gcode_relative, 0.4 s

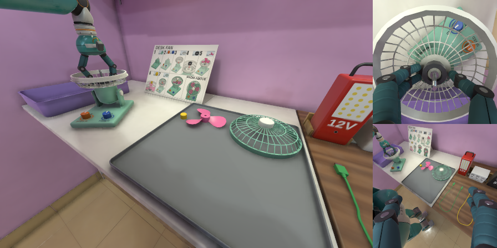R 308 -188 426, 39 63 -67, 79 -60 -11, 126, tips 0 -75 146, 12 74 147, -12 74 147. L 294 697 144, 0 0 -100, -99 -12 0, 54, tips 0 36 145, 12 -35 147, -12 -35 147. Base. Head 46 32. Camera 170 64 259, 59 61 -53, 72 -70 0

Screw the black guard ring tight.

T2 G91 G1 X0.0 Y0.0 Z0.0 A0.0 B0.0 C-0.6 S44.7
T2 M100 (thumb) 0.0 -5.3 0.0
T2 M100 (index) 0.0 4.8 0.0
T2 M100 (middle) 0.0 5.3 0.0
